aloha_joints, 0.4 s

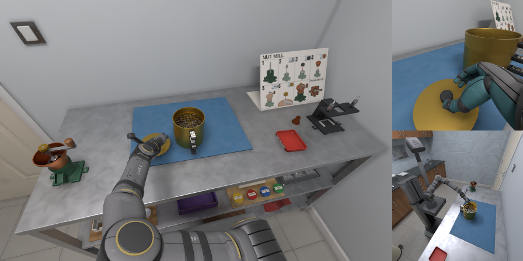R joints -92 60 -70 109 14 16 117, 542 204 63, 62 31 -72, 45 -89 0, 39, tips 13 13 105, 17 65 105, 3 65 105. Torso joints 516. Base. Head -13 46. Camera 17 142 648, 67 -16 -72, -23 -97 0
[-1.605, 1.055, -1.218, 1.901, 0.252, 0.274, 2.043, 0.49, 0.013, 0.013, 0.105, 0.017, 0.065, 0.105, 0.003, 0.065, 0.105, 0.516, 0.000, 0.000, 0.000, -0.228, 0.811]

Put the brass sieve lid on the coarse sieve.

[-1.545, 1.125, -1.167, 1.834, 0.278, 0.264, 2.067, 0.46, 0.013, 0.016, 0.105, 0.017, 0.063, 0.105, 0.003, 0.063, 0.105, 0.516, 0.000, 0.000, 0.000, -0.228, 0.811]
